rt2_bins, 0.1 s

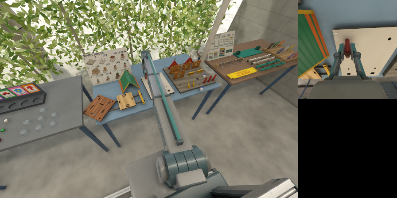R 896 -143 55, 0 -1 -100, 0 -100 1, 16. Base. Camera 25 144 832, 58 -21 -79, -34 -94 0

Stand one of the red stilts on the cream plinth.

0 128 128 128 128 128 128 171 128 128 128
